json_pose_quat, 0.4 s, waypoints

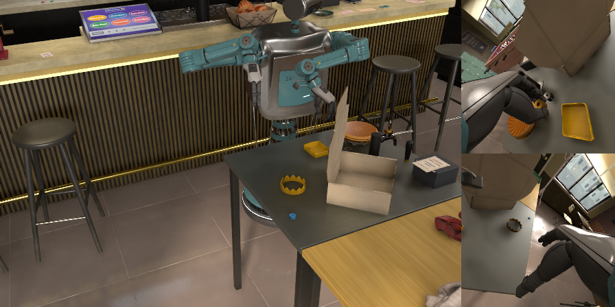R 426 -330 271, 0 0 -100, 97 -26 0, 96, tips 15 -12 123, 21 106 124, 4 106 125. L 507 -50 167, -1 0 -100, -76 -65 0, 12, tips 16 -32 124, 24 -57 126, 7 -60 125. Base. Camera 2015 -948 997, -82 26 -50, 32 95 -3
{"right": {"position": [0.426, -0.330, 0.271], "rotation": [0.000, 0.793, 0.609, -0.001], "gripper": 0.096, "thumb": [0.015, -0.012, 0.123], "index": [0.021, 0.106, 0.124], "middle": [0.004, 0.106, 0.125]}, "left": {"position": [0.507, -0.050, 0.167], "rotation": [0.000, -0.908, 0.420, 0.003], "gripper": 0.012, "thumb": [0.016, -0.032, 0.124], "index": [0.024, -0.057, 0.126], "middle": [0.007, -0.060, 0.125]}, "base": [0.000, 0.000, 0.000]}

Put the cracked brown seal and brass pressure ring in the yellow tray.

{"right": {"position": [0.426, -0.330, 0.270]}, "left": {"position": [0.509, -0.073, 0.072], "rotation": [0.001, -0.885, 0.465, -0.001], "gripper": 0.000, "thumb": [0.018, -0.055, 0.115], "index": [0.021, -0.046, 0.121], "middle": [0.006, -0.048, 0.119]}}
